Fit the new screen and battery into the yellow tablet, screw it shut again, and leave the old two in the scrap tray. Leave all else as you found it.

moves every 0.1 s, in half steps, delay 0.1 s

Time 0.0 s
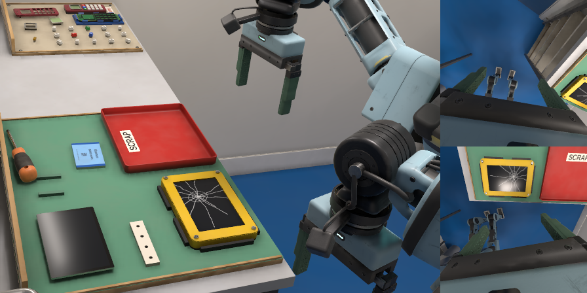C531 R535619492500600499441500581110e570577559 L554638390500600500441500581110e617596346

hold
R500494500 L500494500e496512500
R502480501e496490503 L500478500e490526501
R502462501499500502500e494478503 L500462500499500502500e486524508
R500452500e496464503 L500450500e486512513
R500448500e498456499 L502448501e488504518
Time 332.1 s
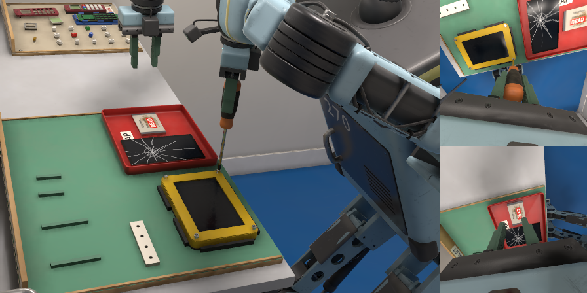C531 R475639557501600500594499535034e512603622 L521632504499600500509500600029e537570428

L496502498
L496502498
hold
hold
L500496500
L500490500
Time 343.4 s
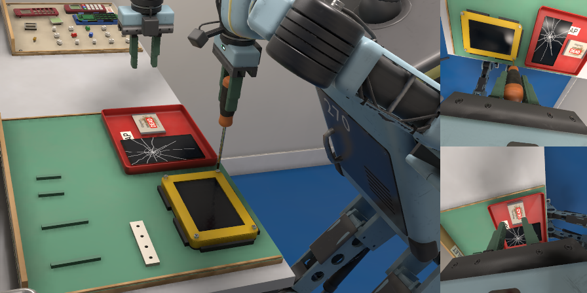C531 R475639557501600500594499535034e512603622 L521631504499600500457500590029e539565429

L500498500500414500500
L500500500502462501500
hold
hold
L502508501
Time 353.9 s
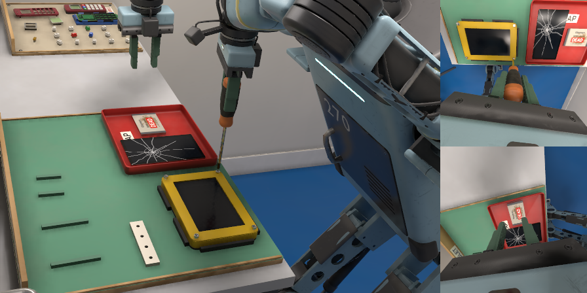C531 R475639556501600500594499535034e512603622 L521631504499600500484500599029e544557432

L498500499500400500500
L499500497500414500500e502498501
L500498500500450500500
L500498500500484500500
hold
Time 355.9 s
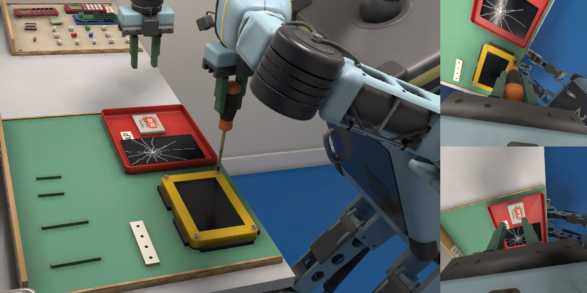C531 R475639557501600500594499535034e512603622 L521633504499600501589500546029e535578426

L502504496498610499500e496512498
L502504496500614500500
L501504498498618499500e494522503
L501504498498620499500
L501504498498622499500
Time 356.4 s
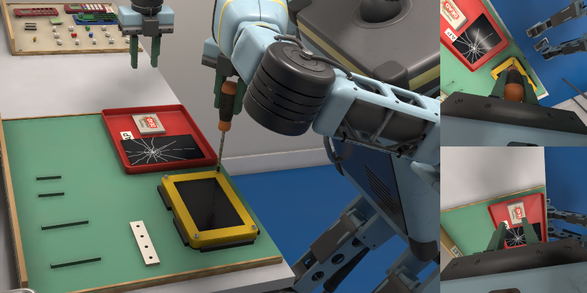C531 R475639557501600500594499535034e512603622 L521632504500600502584501445029e533583426

L501504498500622500500e495522502
L501504498500622500500
L501504498500620500500
L500504500498620499500e495518509
L500504500498620499500
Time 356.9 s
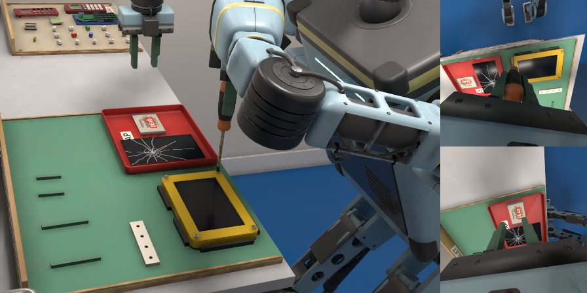C531 R475639557501600500594499535034e512603622 L521632503500600501486501401029e532589427

L500498500500584500500
L501492498500536500500
L501488498498474499500
L500492500498418499500
L500498500500388500500
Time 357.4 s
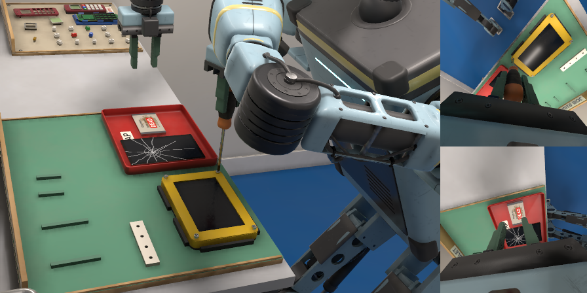C531 R475639556501600500594499535034e512603622 L521631503501600500440500420029e531591428

L501500498500380500500
L503500499500380500500
L502498501498380499500e504480497
L500498500498380499500
L500500500500380500500e507472495
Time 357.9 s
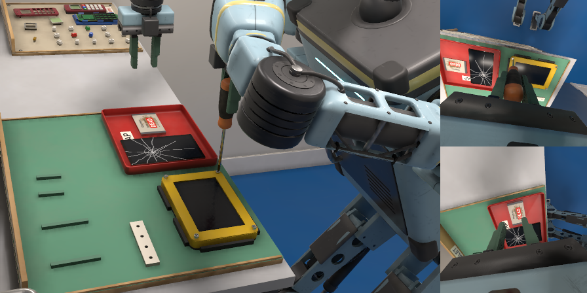C531 R475639557501600500594499535034e512603622 L522631503501600500543500410029e532588427

L502502501500378500500
L500498500498378499500
L499496502500380500500e507474499
L499500502500380500500
L500500500500380500500e510468503
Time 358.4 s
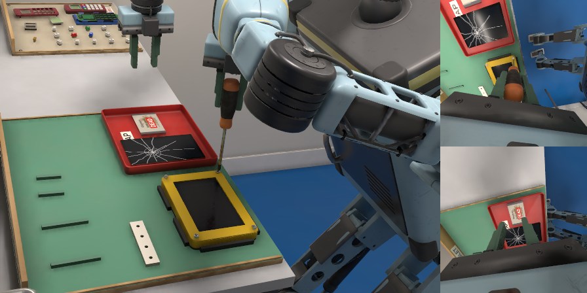C531 R475639557501600500594499535034e512603622 L522631503500600501599500488029e534581426

L500500500498378499500
L499498502500380500500
L499498502500380500500e511468504
L500498500501380498500
L498500499500380500500e515462510
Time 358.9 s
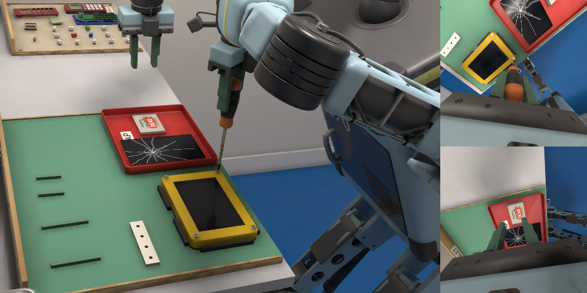C531 R475639557501600500594499535034e512603622 L521631504499600500544500590029e536573427

L498500499498380499500
L497498501500380500500
L498498499500380500500e518462512
L498498499500382500500
L500498500500416500500
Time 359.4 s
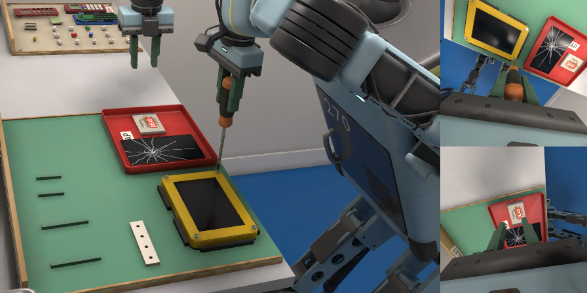C531 R475639557501600500594499535034e512603622 L521631504499600499438500579029e541563430

L500500500500464500500
L500500500500492500500
hold
hold
L500506500500500500500
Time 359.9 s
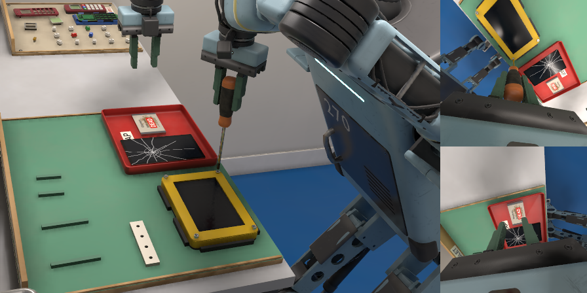C531 R475639557501600500594499535034e512603622 L521631503500600499413500550029e542560431

L500514500
L500512500500534500500e494510499
L502506501500580500500e488522493
L502502501500608500500
L500504500500614500500e482538488
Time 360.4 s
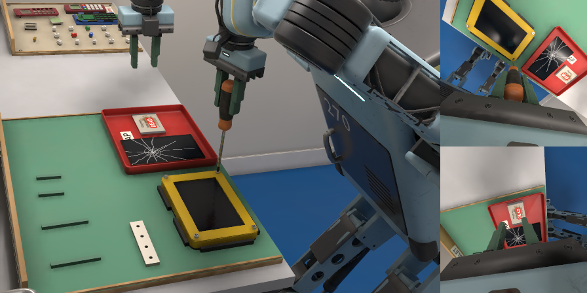C531 R475639557501600500594499535034e512603622 L521633504499600499438500578029e541562431

L501504498501614498500
L501504498500614500500e486536488
L503504499500614500500
L503504499500616500500e489532492
L501504498501616498500
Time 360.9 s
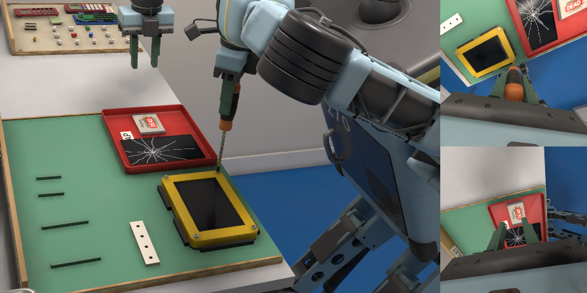C531 R475639557501600500594499535034e512603622 L521633504498600500529500596029e537572428

L501504498501614498500
L501504498500614500500e490530497
L503504499500614500500
L501504498498616499500e492526502
L501504498498614499500
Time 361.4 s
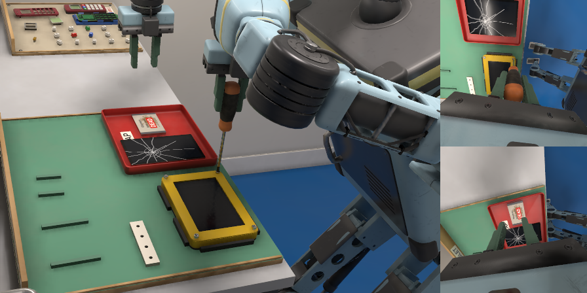C531 R475639557501600500594499535034e512603622 L521633504499600501600501510029e534580426

L501504498498614499500e494524499
L501504498500616500500
L501504498500614500500
L499504497498616499500e494522503
L499504497498616499500
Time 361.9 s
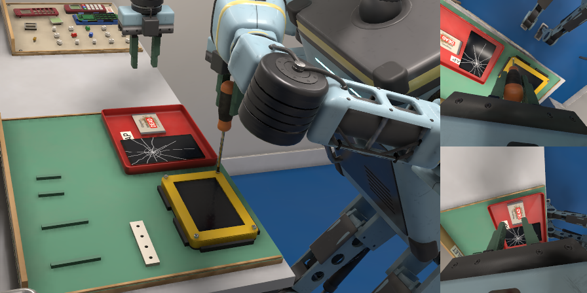C531 R475639557501600500594499535034e512603622 L521633504500600501557501418029e532587426

L501504498500614500500
L501504498500582500500e497510505
L500504500498538499500
hold
hold
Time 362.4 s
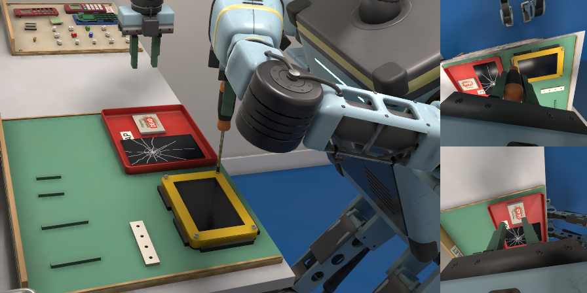C531 R475639557501600500594499535034e512603622 L521633504501600501493501400029e532590427

L501504498498494499500
L501500498500486500500
L501490498500486500500
L500476500498486499500
L496470498498452499500
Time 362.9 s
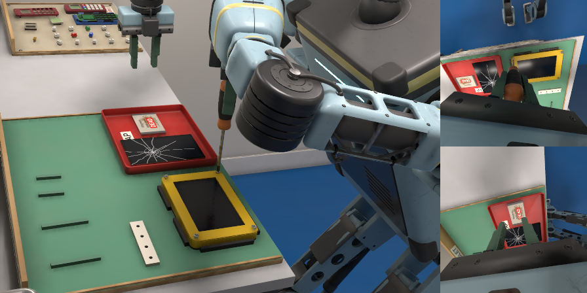C531 R475639557501600500594499535034e512603622 L521631503501600501500501400029e532590427

L491476495500410500500e507470495
L483486489500390500500e508472489
L476496485498388499500e508476489
L469500481498388499500e509482484
L464500478500388500500e508484486
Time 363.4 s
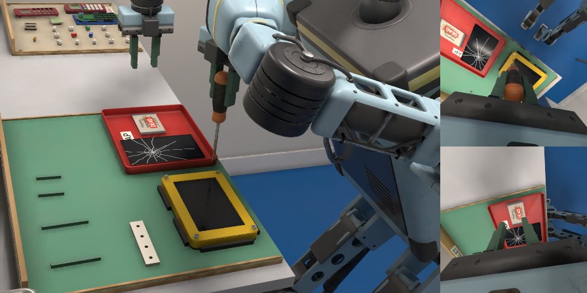C531 R475639557501600500594499535034e512603622 L517627501501600500576500435029e533583426

L461500476500388500500e508484486
L459502475500386500500e508482490
L458502477500388500500e507484492
L459502475498388499500e507482495
L461502476498388499500
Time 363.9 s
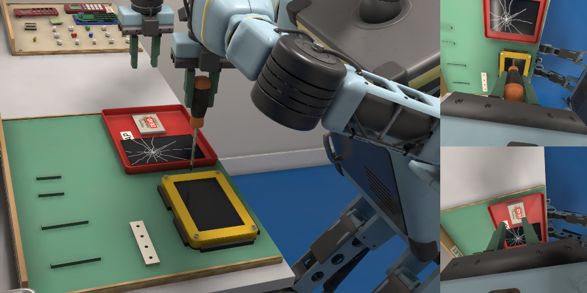C531 R475639557501600500594499535034e512603622 L506627495500600501594500534029e535579422

L464502478499386502500
L470502484499388502500
L477504488500388500500e505484503
L486504492500388500500e508474507
L493504496500396500500e508476507
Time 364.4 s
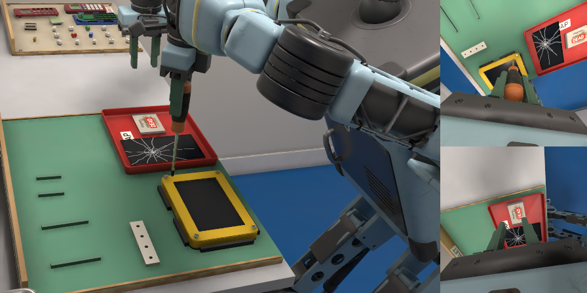C531 R475639557501600500594499535034e512603622 L498628490499600500526500596029e537575422

L496502498500434500500
L498502499500476500500
hold
hold
L494502515
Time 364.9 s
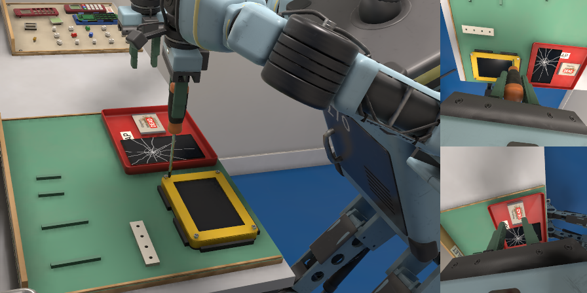C531 R475639557501600500594499535034e512603622 L497629490499600500477500597029e538572423

L487504527
L489504524
L494506511
L497510501
L501514498500506500500
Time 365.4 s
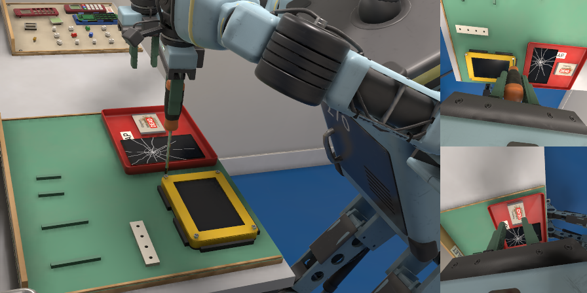C531 R475639557501600500594499535034e512603622 L495630494499600500477500597029e536573428

L500510500500546500500
L500504500500590500500e494520494
L500506500500612500500
L501506498500616500500e494520494
L501506498500616500500
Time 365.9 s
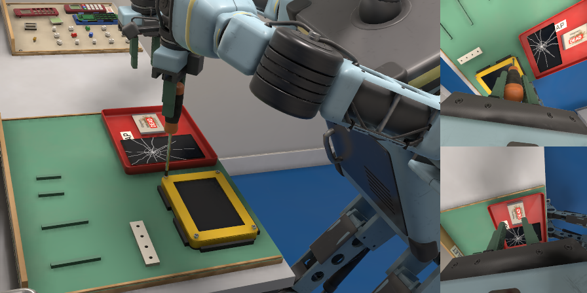C531 R475639557501600500594499535034e512603622 L495632494499600500531500595029e535577427

L501504498500616500500
L501504498500618500500e496520495
L501504498500618500500
L500504500500616500500e496518498
L500504500500614500500
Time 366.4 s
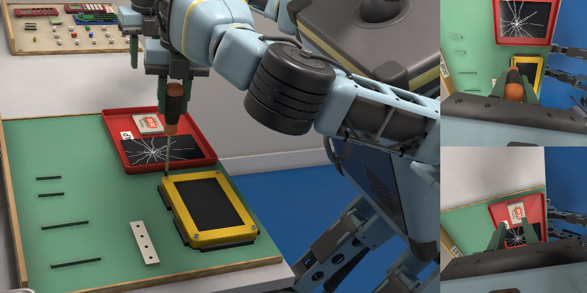C531 R475639557501600500594499535034e512603622 L495632494500600502600500506029e534582425

L500504500500616500500e495514504
L500504500500618500500
L500504500500618500500
L501504498500616500500e496514503
L499504497500614500500
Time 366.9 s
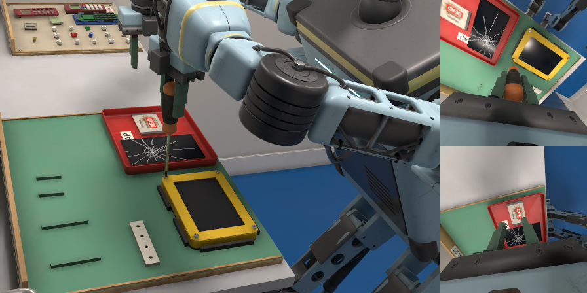C531 R475639557501600500594499535034e512603622 L495632494501600501553500415029e532587426

L498504499500616500500e496508503
L500504500500618500500
L500504500500608500500
L500504500500568500500
L500504500500526500500
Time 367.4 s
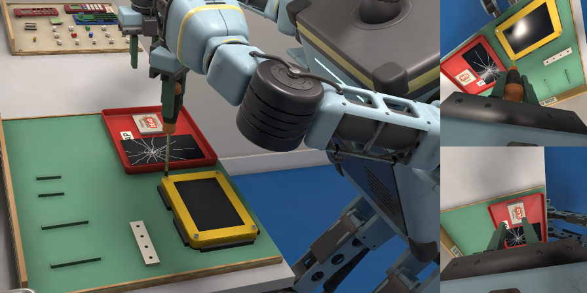C531 R475639557501600500594499535034e512603622 L495632494501600500457500410029e532590427

hold
hold
L500496500
L501488498500492500500e500484500
L501488498500450500500e503482499
L500494500500406500500e503488499
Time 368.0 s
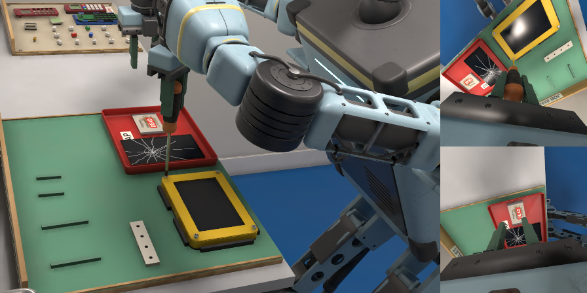C531 R475639557501600500594499535034e512603622 L495631494501600500454500411029e532589427

L500500500500384500500
L500500500498380499500e503490499
L500500500498382499500
L500498500500384500500e504484497
L500498500500384500500
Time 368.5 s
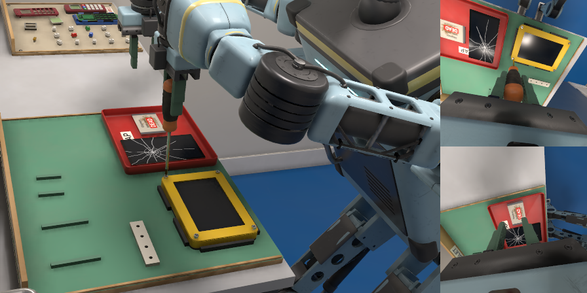C531 R475639557501600500594499535034e512603622 L495630494501600500550500413029e532586426

L500500500500382500500e506478497
L500502500498382499500
L500498500498380499500
L501498503500378500500e506480501
L500500500500380500500
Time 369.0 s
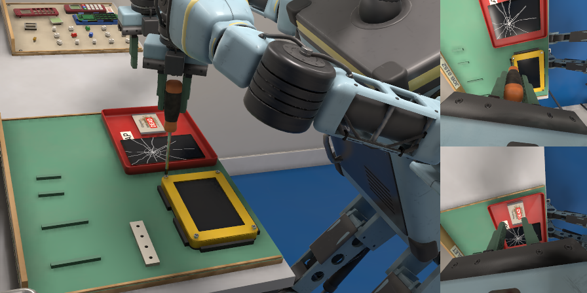C531 R475639557501600500594499535034e512603622 L495630494500600501600500494029e534582426

L498498499500380500500
L498498499500380500500e505480503
L499500502500378500500
L500500500500380500500e507474508
L500500500501380498500
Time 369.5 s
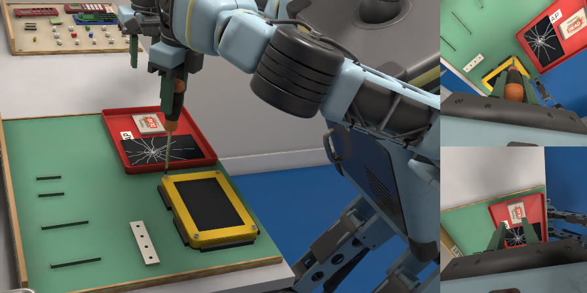C531 R475639557501600500594499535034e512603622 L495630494499600500538500593029e535576427

L498498499500380500500e509474509
L498498499500380500500
L500498500500380500500e509472512
L500500500501380498500
L498498499500384500500e510472515
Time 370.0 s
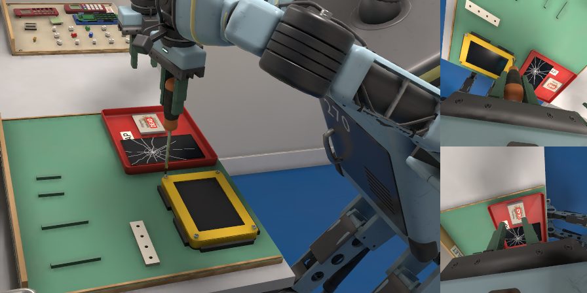C531 R475639557501600500594499535034e512603622 L495630494499600500442500581029e538570429

L498500499498424499500
L500498500500472500500
hold
hold
L501508498
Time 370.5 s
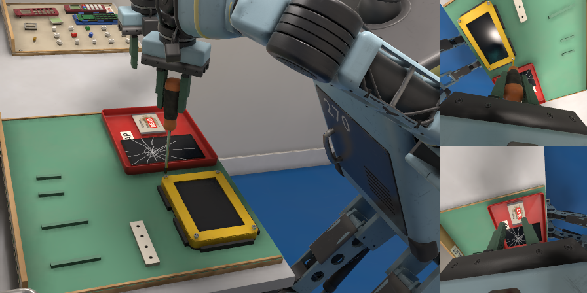C531 R475639557501600500594499535034e512603622 L495630494500600499404500527029e539566431

L503516499500508500500
L502512501500550500500
L502506501500594500500e490522492
L502504501500616500500
L502504501500620500500e490528490
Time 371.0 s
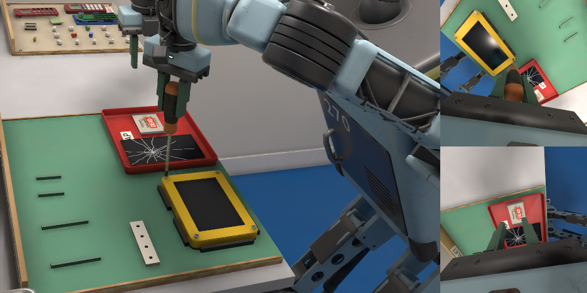C531 R475639557501600500594499535034e512603622 L495632494499600499419500559029e538569429

L502504501500622500500
L503504499500622500500e491524491
L501504498500620500500
L501504498501620498500e493524492
L501504498498620499500
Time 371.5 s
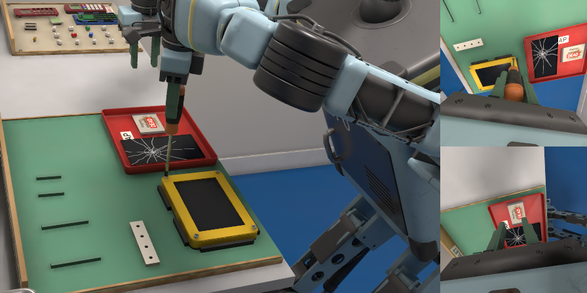C531 R475639557501600500594499535034e512603622 L496632494498600501518500598029e535576426

L502504501498620499500
L503504499498620499500e494522499
L503504499500622500500
L503504499500622500500e495516502
L501504498498620499500
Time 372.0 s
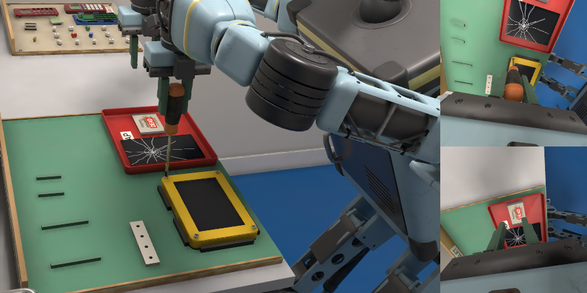C531 R475639557501600500594499535034e512603622 L496632494499600501593501537029e534582425

L501504498498620499500
L501504498498622499500e495514504
L501504498498618499500
L501504498498616499500
L501504498498616499500e496516503
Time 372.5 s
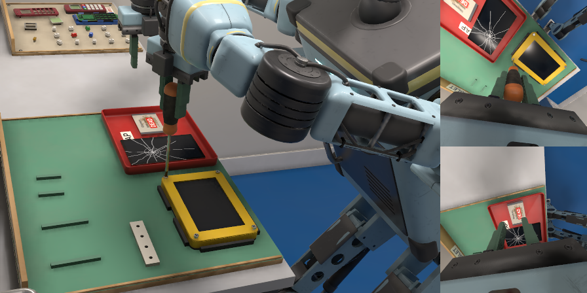C531 R475639557501600500594499535034e512603622 L496632494500600501566501425029e533586425

L501504498500618500500
L501504498500622500500e496508503
L500504500498616499500
L502496501498574499500
L502490501499524497500
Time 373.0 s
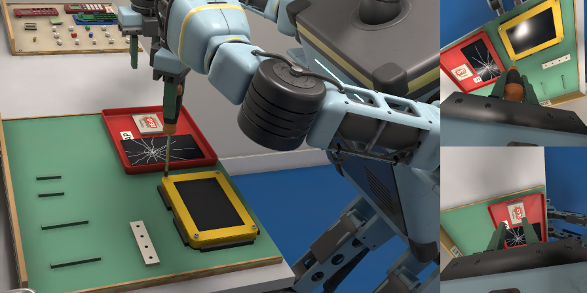C531 R475639557501600500594499535034e512604622 L496632494500600500464500407029e532589426

L501490498501462498500
L500494500500410500500e504488497
L500498500498384499500
L500498500498380499500e505480498
Re500498500 L500500500500380500500
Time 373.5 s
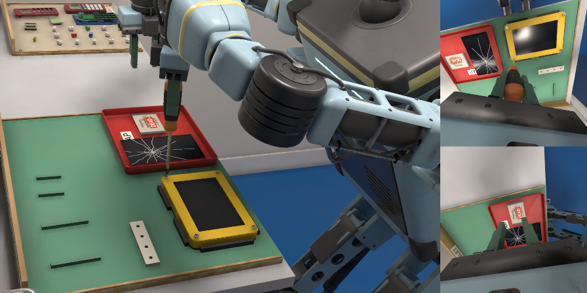C531 R475639556501600500594499535034e512603622 L496630494501600500506500400029e532587426

L500498500500380500500
L500498500500380500500
L500504500498380499500
L500498500498380499500e504484502
L501498503498380499500
